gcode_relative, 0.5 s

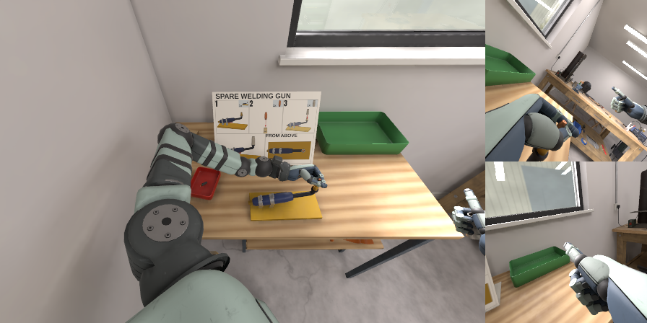R 597 -64 1070, 9 86 -51, 100 -6 7, 0, tips 55 80 67, 19 34 50, 5 31 48, -10 29 45. L 499 161 1005, -3 -100 -1, -100 3 -1, 0, tips 9 -44 99, 16 -31 99, 5 -38 50, -9 -36 47. Base. Head 52 49. Camera 103 61 1487, 41 52 -75, 78 -62 0

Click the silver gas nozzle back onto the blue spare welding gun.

T1 G91 G1 X0.0 Y-0.3 Z0.0
T2 G91 G1 X-9.1 Y2.2 Z-0.1 A0.1 B0.3 C-26.5 S0.3
T2 M100 (thumb) 0.5 -0.1 -0.9
T2 M100 (index) 0.1 -1.2 0.8
